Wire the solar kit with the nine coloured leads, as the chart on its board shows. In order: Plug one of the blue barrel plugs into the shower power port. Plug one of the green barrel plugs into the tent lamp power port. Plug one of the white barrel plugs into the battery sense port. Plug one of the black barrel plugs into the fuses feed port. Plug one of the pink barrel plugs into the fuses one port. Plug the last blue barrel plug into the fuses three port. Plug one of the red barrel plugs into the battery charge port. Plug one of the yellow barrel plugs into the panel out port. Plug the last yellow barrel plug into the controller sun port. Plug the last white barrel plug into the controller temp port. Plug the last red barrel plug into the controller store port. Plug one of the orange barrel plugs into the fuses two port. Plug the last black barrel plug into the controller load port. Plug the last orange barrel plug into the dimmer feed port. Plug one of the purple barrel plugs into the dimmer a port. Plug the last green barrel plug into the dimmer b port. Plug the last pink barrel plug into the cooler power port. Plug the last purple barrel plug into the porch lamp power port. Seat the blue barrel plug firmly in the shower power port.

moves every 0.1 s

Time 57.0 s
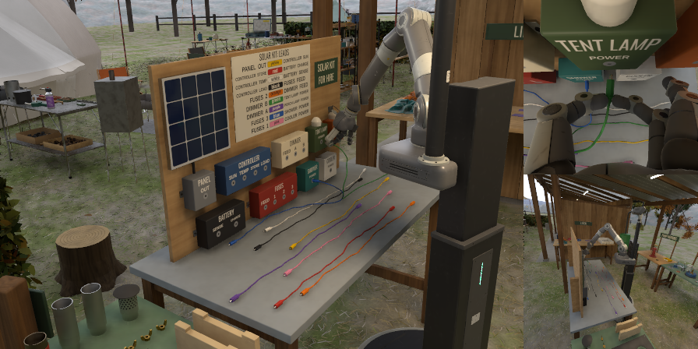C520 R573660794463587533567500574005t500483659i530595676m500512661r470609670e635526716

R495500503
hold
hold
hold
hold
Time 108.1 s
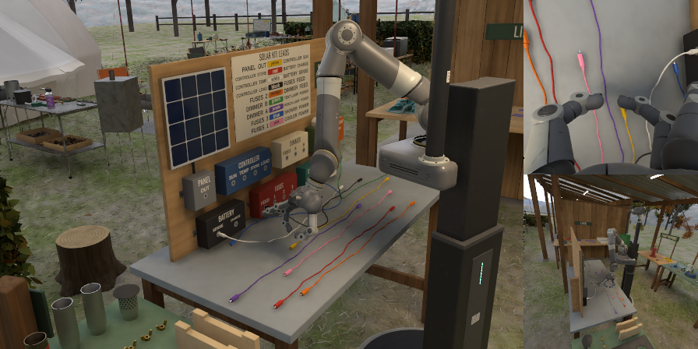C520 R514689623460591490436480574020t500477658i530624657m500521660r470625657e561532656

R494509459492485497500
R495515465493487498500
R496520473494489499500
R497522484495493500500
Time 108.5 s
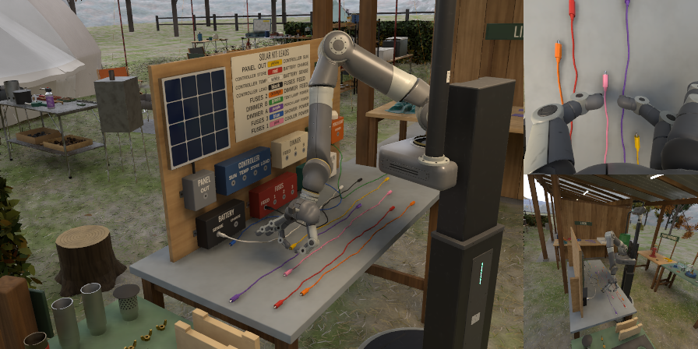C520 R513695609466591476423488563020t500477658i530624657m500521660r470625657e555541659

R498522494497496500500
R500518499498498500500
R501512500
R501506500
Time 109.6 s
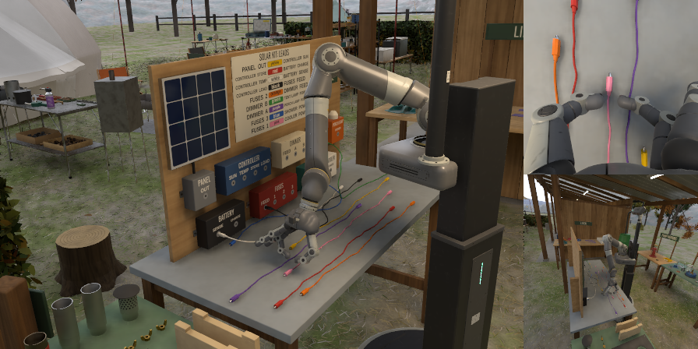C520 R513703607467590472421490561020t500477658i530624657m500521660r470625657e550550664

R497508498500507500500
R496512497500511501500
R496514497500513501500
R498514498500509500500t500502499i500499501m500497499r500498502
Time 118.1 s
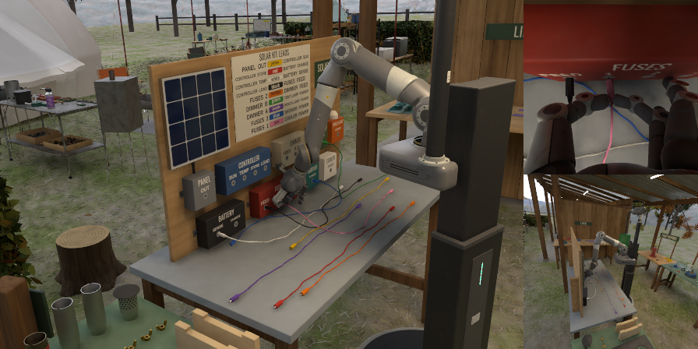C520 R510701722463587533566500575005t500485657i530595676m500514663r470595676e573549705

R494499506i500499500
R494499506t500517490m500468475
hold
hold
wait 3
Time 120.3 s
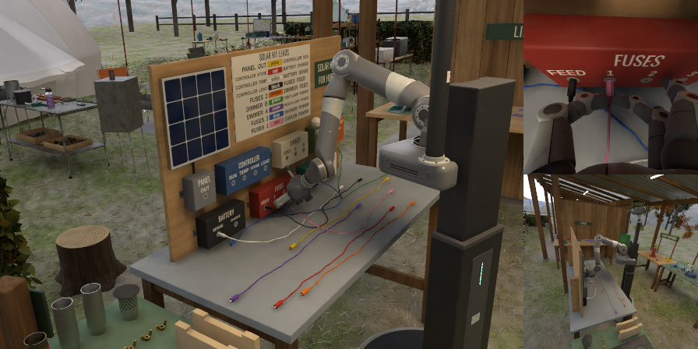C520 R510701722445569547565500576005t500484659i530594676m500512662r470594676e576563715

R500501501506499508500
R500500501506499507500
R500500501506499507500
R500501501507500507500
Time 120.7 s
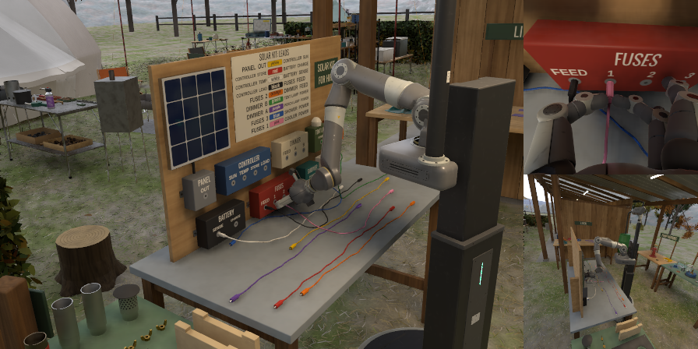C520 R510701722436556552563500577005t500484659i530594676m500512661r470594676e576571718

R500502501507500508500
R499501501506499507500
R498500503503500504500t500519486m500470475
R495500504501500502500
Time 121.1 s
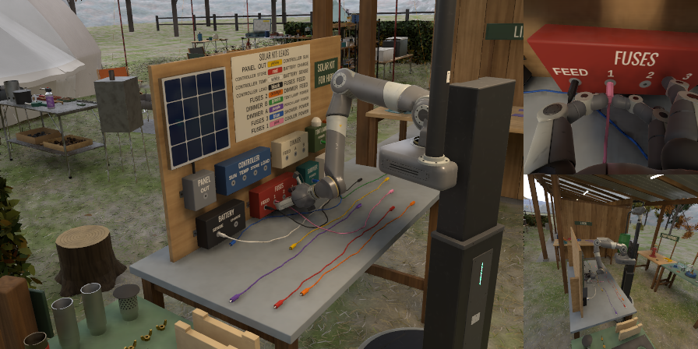C520 R510701722431546556563499578005t500484659i530594676m500512661r470594676e576580721

R493500506t500521485m500469477
R493500507
R493499507
R492500507
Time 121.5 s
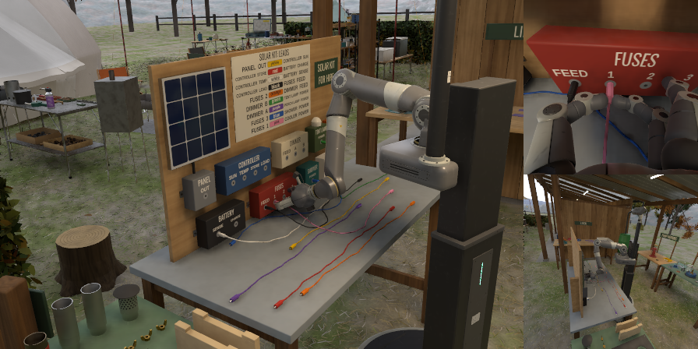C520 R509701722431546556563500578005t500484659i530594676m500512661r470594676e576580721

R491500507
hold
hold
hold
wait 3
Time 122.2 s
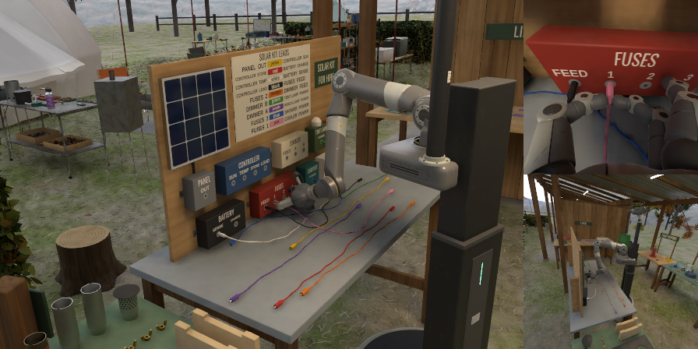C520 R509701722431546556563500578005t500484659i530594676m500512661r470594676e576580721

R495499504t500511494m500482491
R498499502t500500501m500499500
R499500501t500498500m500501500
R499500501t500497500m500503500
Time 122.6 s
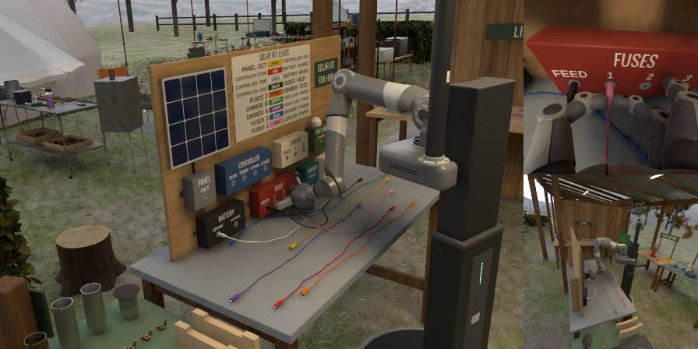C520 R509701722431545556563500578005t500483659i530594676m500512661r470594676e576580721

R500500500t500495500m500505500
Rt500492500i500509496m500509500r500509496
R502498498t500485499i500519490m500516499r500519490
R503495496t500481503i500518490m500521504r500520489
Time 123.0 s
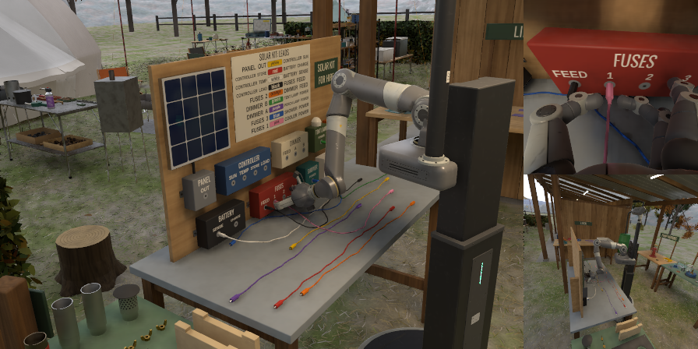C520 R510700722431545556563500578027t500473659i530606670m500524661r470606671e576580721

R503491494t500480511i500516490m500521514r500517488
R502488491500501499500t500482515i500513491m500514513r500513490
R500483485499503497500i500511492m500511511r500510492
R496478479499504496500i500507494
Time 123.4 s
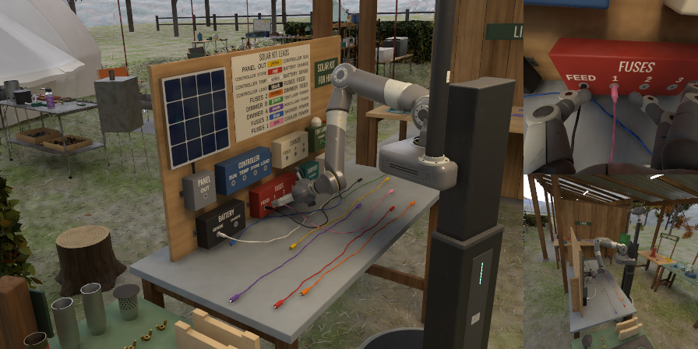C520 R510694717434548557565499576067t500453673i530622659m500544675r470623658e576575720

R488478470498505494500i500503497
R479481463497507492500i500502498
R472486460497508491500
R468491459496509491500
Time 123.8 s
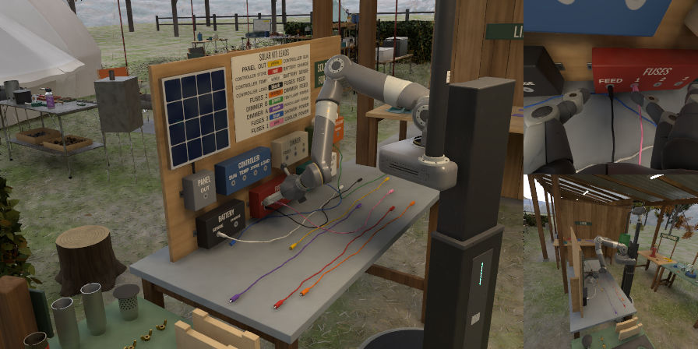C520 R501687701446557562572494569070t500452675i530625657m500546677r470624657e568566709

R466496460496509490500r500500499
R467498463496508491500e475504470
R479499476497505494500r500501499
R494500493499502498500r500505496
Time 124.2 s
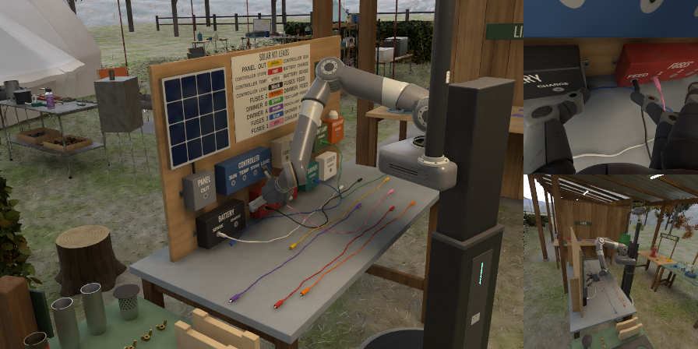C520 R490686688459565564578488562070t500452674i530625657m500546677r470621661e558567696

Rr500505496
Rr500503497
R500500500
hold
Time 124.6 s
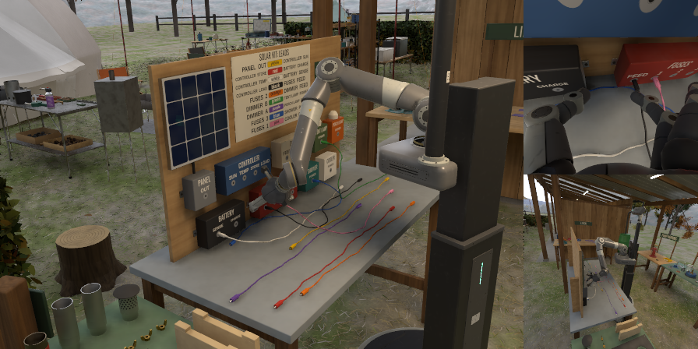C520 R491686688459565564578488562070t500452674i530625657m500546677r470623658e558567696

R492501492499502498500r500503497
R477504477498505494500
R469509467497507492500e477520471
R472514468497506493500e479525473
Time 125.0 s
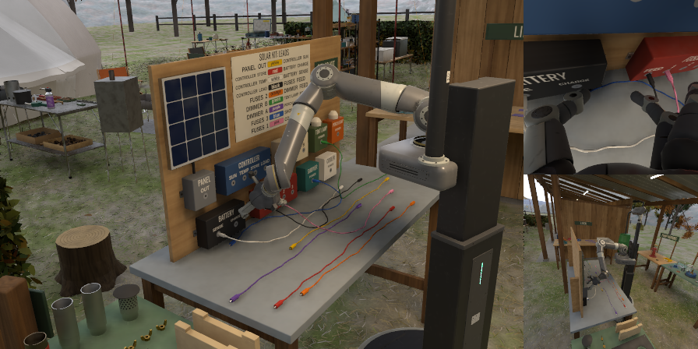C520 R481689677470570564581483556070t500452674i530625657m500546677r470623659e551571688

R481519478498505495500e484527479
R488522487499503497500
R493522494499502498500r500503497
R497518498
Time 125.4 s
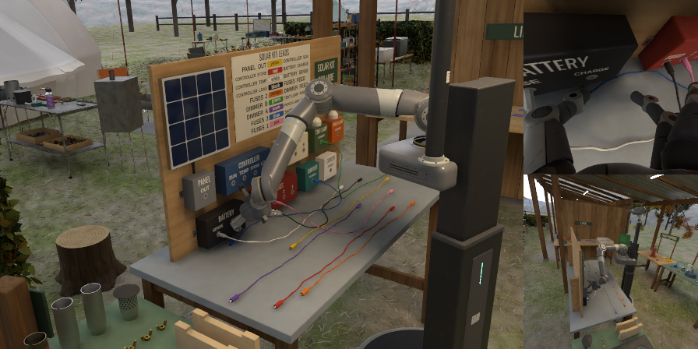C520 R476699672477573565583479552070t500452674i530625657m500546677r470623659e546583680

R499516501
R497516503
R495515505
R496512504
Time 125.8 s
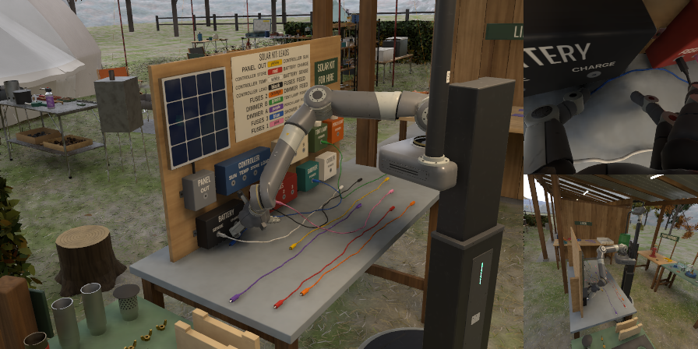C520 R475706674477573565583480552070t500452674i530625657m500546677r470622659e545588679

R498508503
R498504502
R502503501
R507503500e502502505
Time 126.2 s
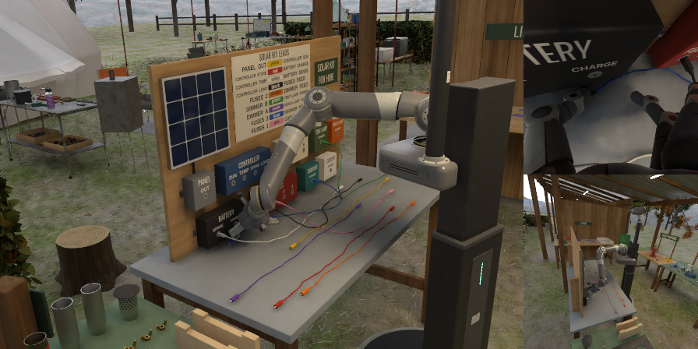C520 R474707674476573564583481553070t500453674i530625657m500546677r470622659e544590679

R513503500t500499501
R519503500
R524503499
R528503499
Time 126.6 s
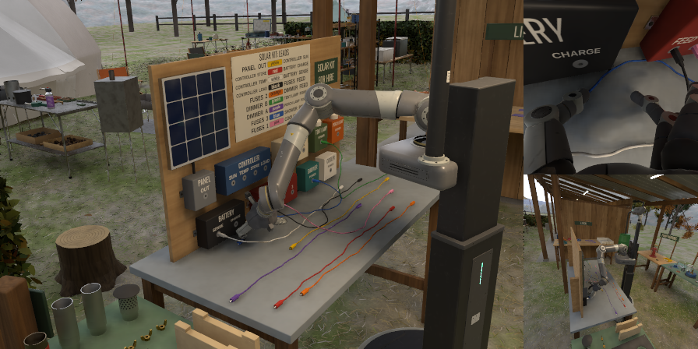C520 R482707674475572564583482553072t500451675i530625657m500546677r470622659e546587681

R530503500
R531503500t500502500
R531503500t500503500e504494507
R531503500e504495507
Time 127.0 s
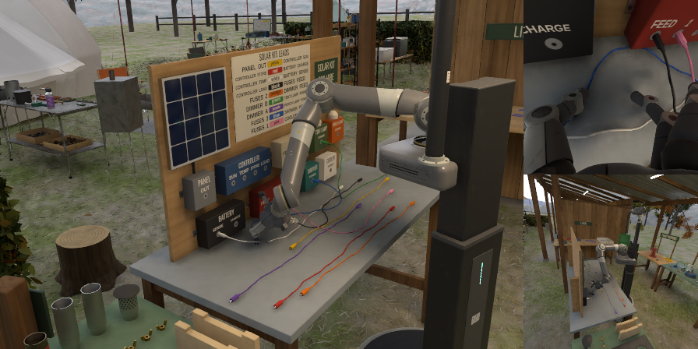C520 R493707674475573564583482553072t500450675i530625657m500546677r470622659e547583684

R531502500e503495505
R529502500t500503500
R525502500t500503500
R522502500
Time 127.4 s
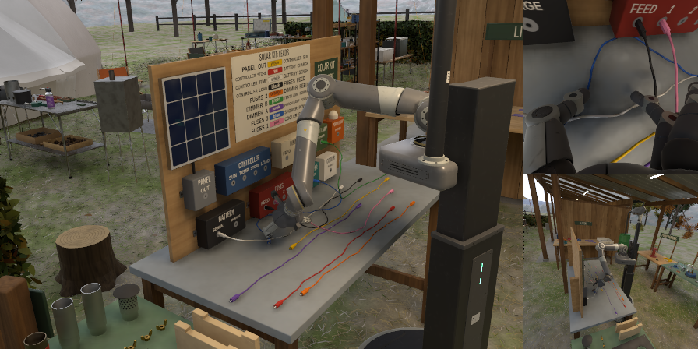C520 R506707674475573564583482553070t500452675i530625657m500546677r470622659e549580686

R519502500t500503500
R516502500
R511499501
R506493501e502495502
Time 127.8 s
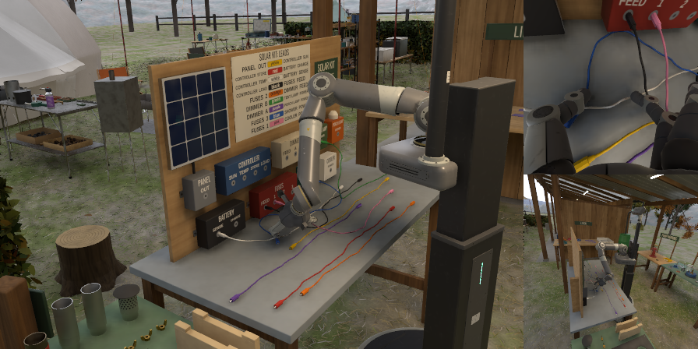C520 R511706674476573564583481553069t500454675i530625657m500546677r470622659e549578686

R502488500500496498500t500505492m500491488r500502498e505491506
R500487499500490498500t500509486m500488483e508487511
R500488498499485497500t500509484m500489485e510488513
R500491497499483497500t500509489m500491493r500503497e511489515
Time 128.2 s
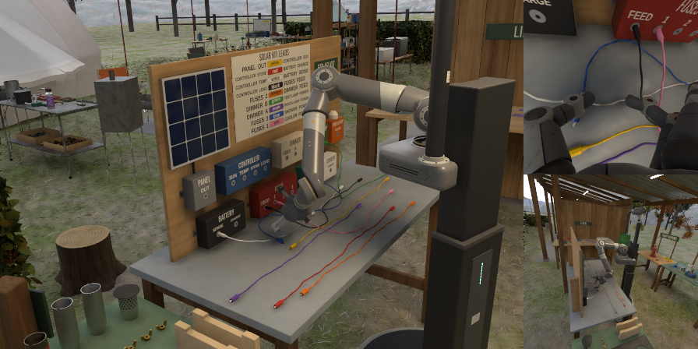C520 R511701673468574559572479566047t500463662i530625657m500533661r470621660e552573691

R499493497499483497500m500490498e511491514
R498494496499483497500m500494500e512492515
R498495495499482497500t500502500m500495500e512493515
R497496495499482497500t500504501m500496500e512493514
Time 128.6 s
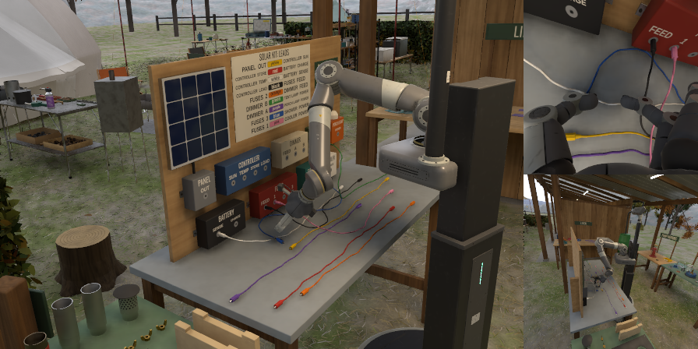C520 R510698671457577548550476583034t500468657i530625657m500525660r470621661e557570697

R497497495499483497500t500508501e513494515
R498499495499483497500t500506499i500498502m500494497r500503497
R498499495499482497500t500502500i500501500m500499500r500504496
R497499495499482497500t500501499i500499501m500495498r500503497
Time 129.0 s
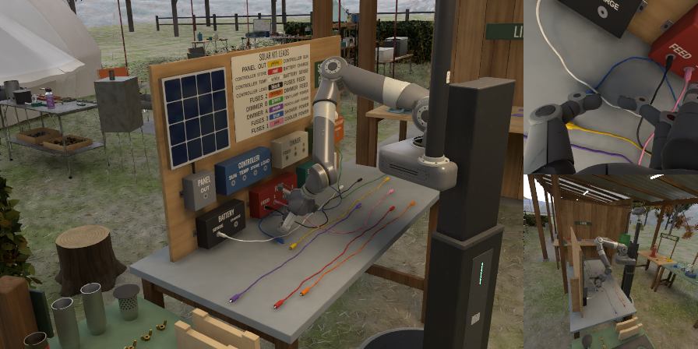C520 R508698668450579534524475594024t500474657i530625657m500521659r470620661e562567703

R497500495498483497500t500506497i500496503m500488495r500501499
R497500496498483497500t500501500i500499500m500499500r500505496
R497500496499483497500t500501501i500504497m500504502r500503497
R498500495499482497500i500505496m500508504r500505496e512494510
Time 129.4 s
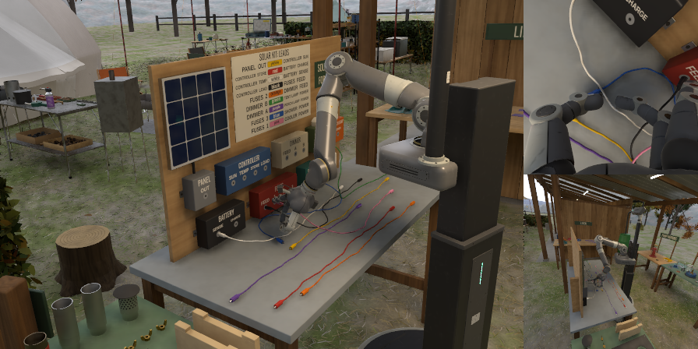C520 R507698665446582519497476597019t500476657i530621660m500519659r470620661e567563707

R498501495498482497500i500505496r500505496
R497501496498483497500i500502498
R497501497499483497500
R496501495499483497500
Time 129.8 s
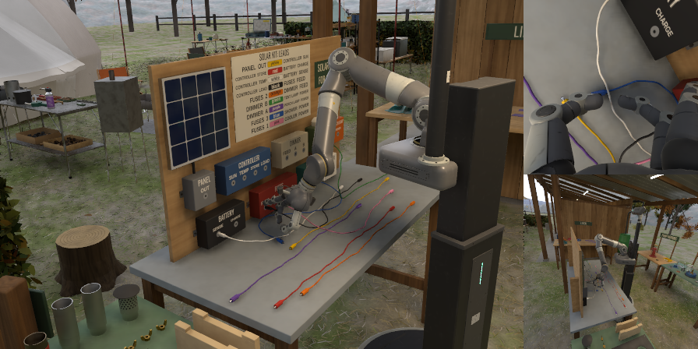C520 R506699663447585504470478593022t500476658i530622659m500522660r470625657e571560709

R496501495498483497500i500503497
R496501496498482497500
R496501496499482497500
R496502495499483496500
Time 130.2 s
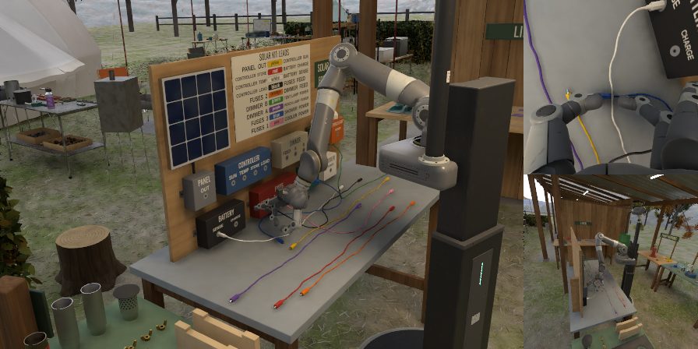C520 R504699661452587490448481583022t500476658i530622659m500522660r470625657e572555708

R496502494499483496500
R496502494499483497500
R495502494499483497500
R495502494499483496500
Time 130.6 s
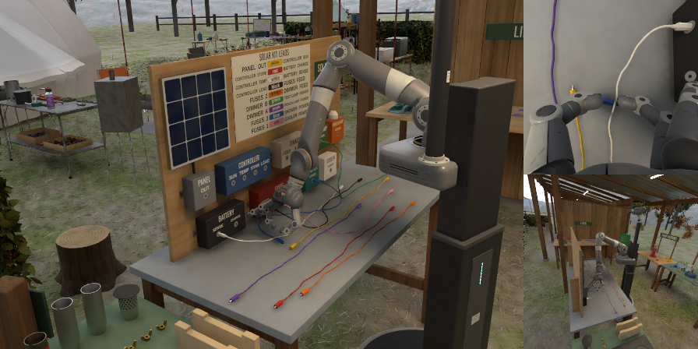C520 R502701657462589476424485564022t500476658i530622659m500522660r470625657e568552702

R495503493499483496500
R495503493499483497500
R496504494499486498500
R497506495499493499500
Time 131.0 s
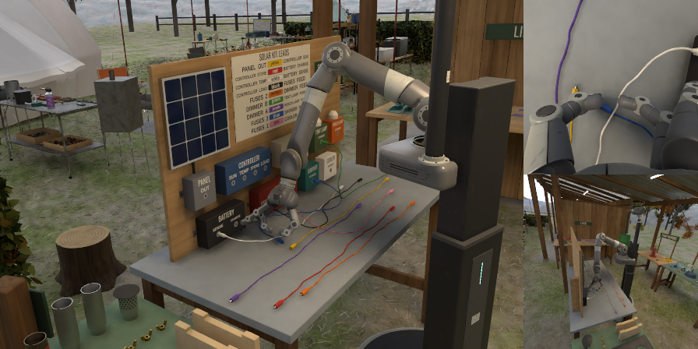C520 R500702654472590467411489545022t500476658i530622659m500522660r470625657e564553696

R498506497500498499500
R499503498
hold
hold
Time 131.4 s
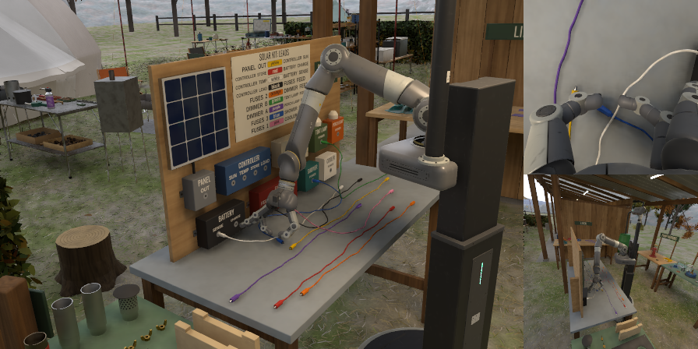C520 R500704653473591467411490544022t500476658i530622659m500522660r470625657e562554695

hold
hold
hold
hold
R501500506500493500500
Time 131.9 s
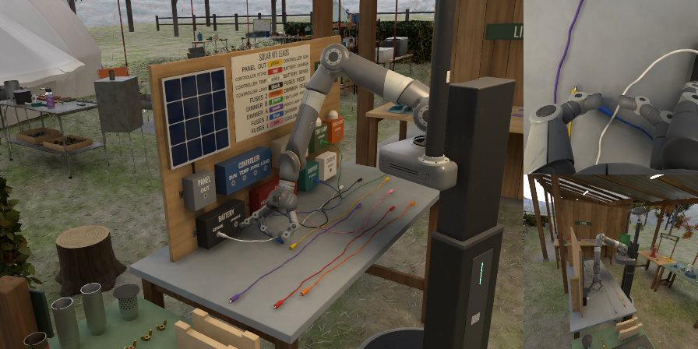C520 R500704653474590467410490543022t500476658i530622659m500522660r470625657e562554695

R501499511499486500500
R502499513499483500500
R502500512500482500500
R501500510500482500500
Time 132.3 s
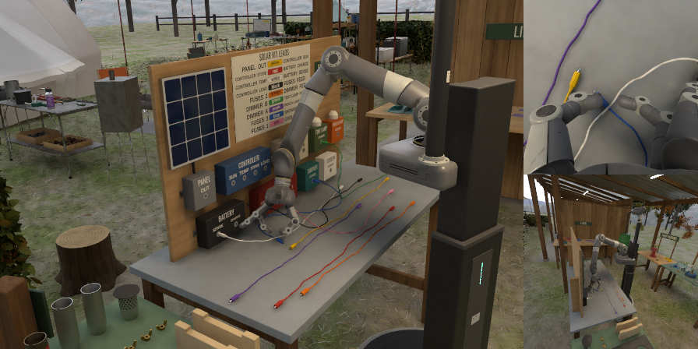C520 R501703658482590461403490521022t500476658i530622659m500522660r470625657e563556698

R501500510500482500500
R501500511500482500500
R501500511500482500500
R501500510499484500500e497507500
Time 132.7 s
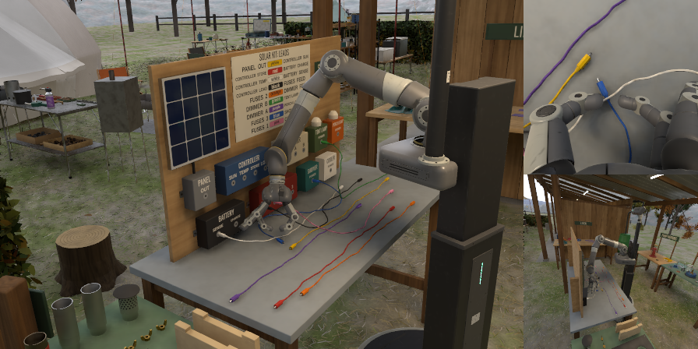C520 R502703663495590457401489490022t500476658i530622659m500522660r470625657e562560700

R501499509499487500500e497506499
R500499505500492500500e499503500
R500500502
hold
hold
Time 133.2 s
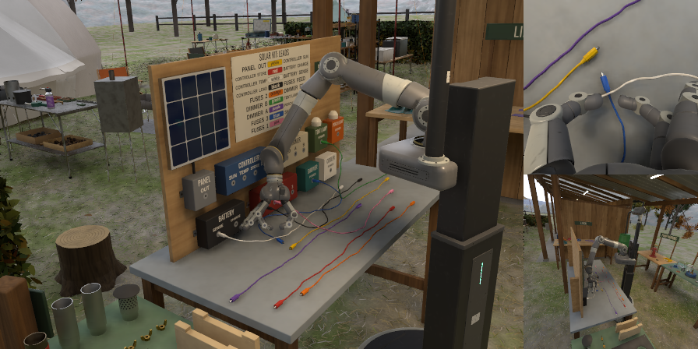C520 R502703665499590456403489480022t500476658i530622659m500522660r470625657e562562700

hold
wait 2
R501504498
R502508495
R502512493
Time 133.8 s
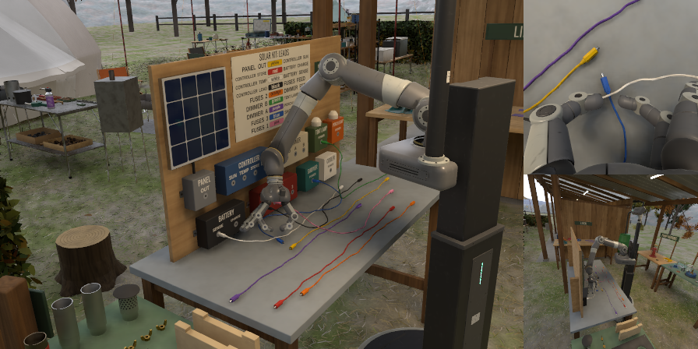C520 R502705664499590456402489481022t500476658i530622659m500522660r470625657e561563699

R502514493i500503497
R501514496501501500500t500502499i500502498m500496498r500498501
R501512498t500502500i500503497m500498500r500499500
R500508499t500503499i500502498m500496498r500499501
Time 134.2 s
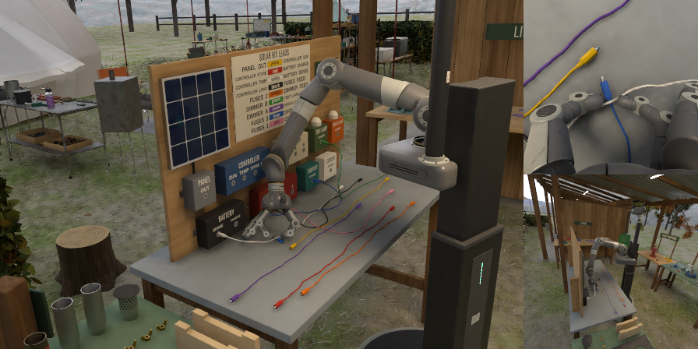C520 R503711662499590457402490481020t500477657i530621660m500520659r470623658e559567699

R500506500t500505498i500499501m500494497r500495504
Rt500505498i500494505m500492497r500493506
Rt500504499i500492506m500494498r500492506
Rt500503499i500492506m500495498r500492506
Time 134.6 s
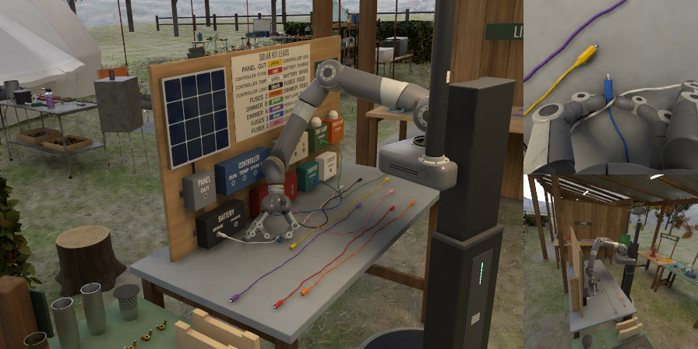C520 R503712662499590457402489481012t500480656i530617663m500516658r470618662e559568699

R501501500t500504499i500496503m500494498r500492506
Rt500504499i500497502m500493498r500493505
Rt500505498m500492497r500493505
R501502500t500506498i500499501m500491497r500492505
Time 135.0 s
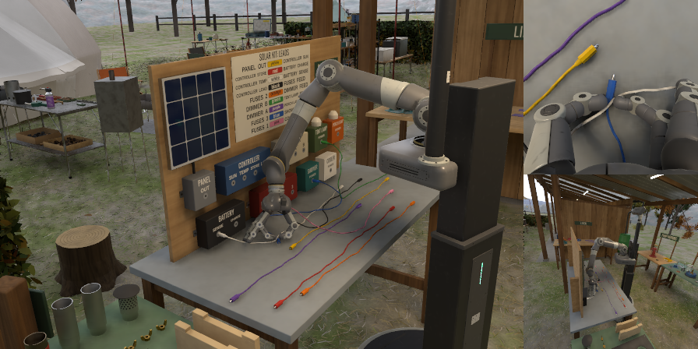C520 R503712662498590457402489481008t500482656i530613667m500514658r470614665e559568699

Rt500506498i500498501m500491497
Rt500506498m500490496
Rt500507497i500500499m500489495r500493505
Rt500508496i500497502m500487494
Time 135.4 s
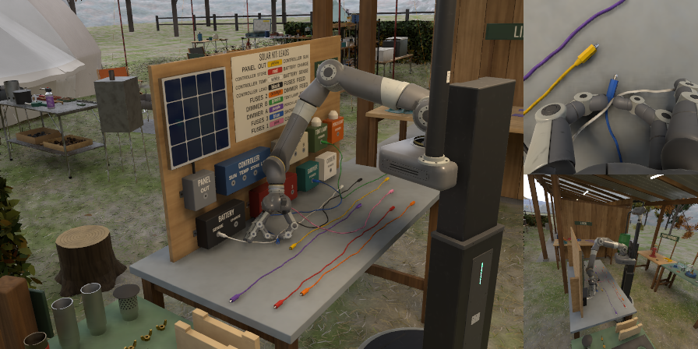C520 R503712662497590457402488481006t500483657i530611668m500513658r470612666e559568699

Rt500509496i500495503r500493505
R501502499i500493504m500486493
Rt500510495i500495503m500485492
Ri500495503m500484492
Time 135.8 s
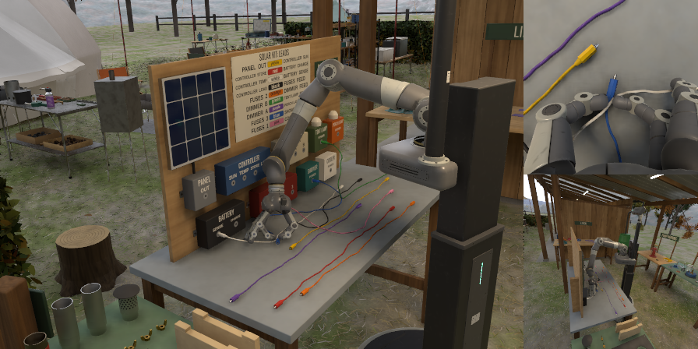C520 R502712662497590457402488481006t500484657i530606671m500513658r470611667e559568699

R502503499t500511494i500495502m500484492r500493504
Rt500512493i500495502m500483491
Ri500496502r500492505
R500500500500500500500t500513493i500497502m500482491r500492505
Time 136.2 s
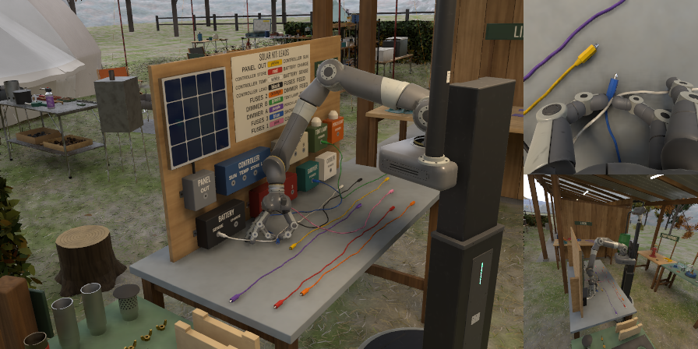C520 R502712662497590457402488481005t500484658i530600673m500512658r470610668e559568699

hold
Rt500513492i500497501m500483491r500492505
Rt500513492i500497501m500483491
R500500500500500500500t500514492m500483491r500493504
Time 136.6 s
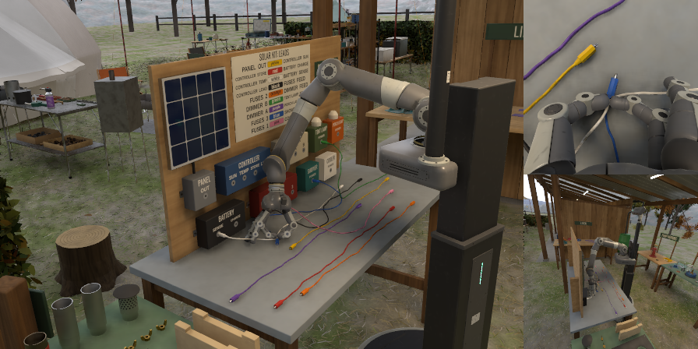C520 R502711663496590457403487481000t500486658i530596675m500508657r470606671e560567700

Rr500494503
Rt500512493m500485492
Rt500510494i500501500m500487494
Rt500508495i500504499m500490496r500498501
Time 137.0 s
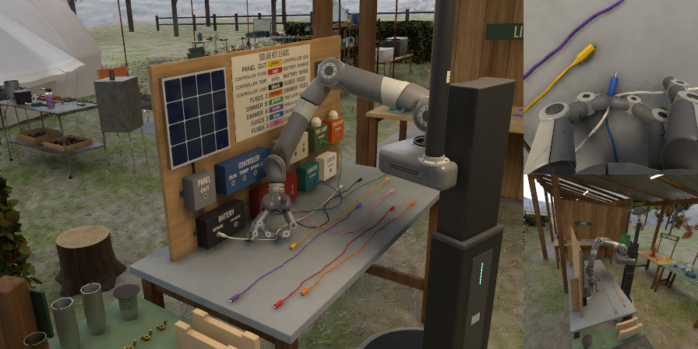C520 R502711663496590457403486481000t500487658i530596676m500508657r470603672e560567700

R502503499500500498500t500506496i500507497m500493497r500500499
R503505498499500497500t500498498i500515491m500502500r500509494
R503506498t500491500i500520486m500511502r500511493
R502505498500500498500t500489500i500522485m500513503r500511493
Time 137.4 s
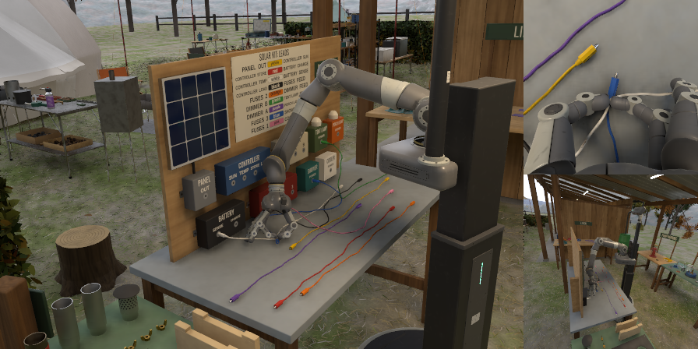C520 R503712663497590457402488481002t500485657i530609668m500510656r470610668e560568700

Rt500489501i500516488m500515505r500509493
Rt500494500i500510492m500512504r500512491
Rt500496501i500507494m500504501r500512490
Rt500497501m500499500r500506495
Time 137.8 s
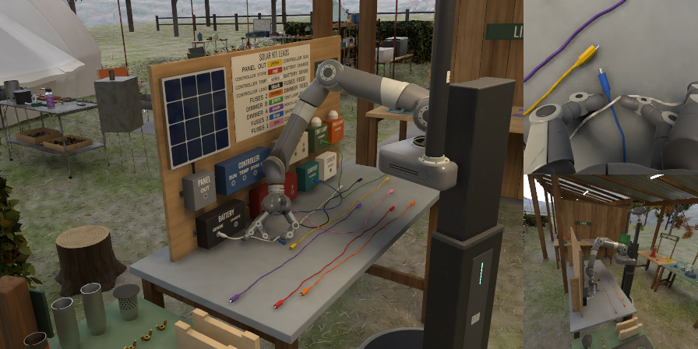C520 R503712662498590457402489481023t500477657i530624657m500524661r470622659e559568699

Rt500497502
R500500500t500497502
R501499500i500501499r500503497
R501498500i500500499
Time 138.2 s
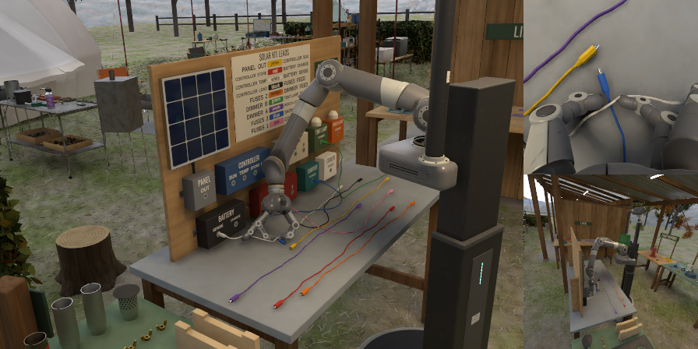C520 R503712662499590457402490481023t500475657i530627655m500522660r470622660e559568699

R500495500t500498502i500499500r500504496
R499491500t500500501i500499501
R500487500t500501500
R500485500t500502499r500502498
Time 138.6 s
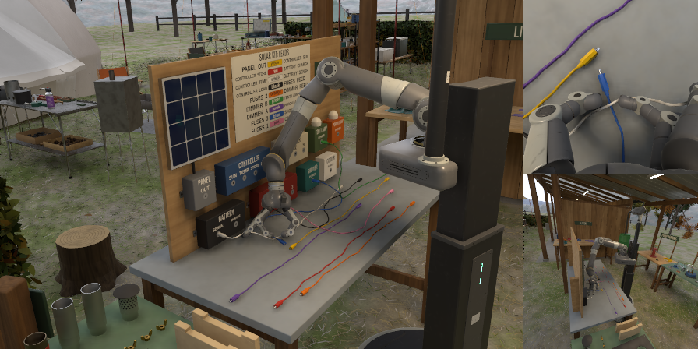C520 R503709662498590457402489481024t500474659i530626655m500522660r470622659e560565699

R499486502
R498489505i500499501r500503497
R499493505r500505496
R500497503
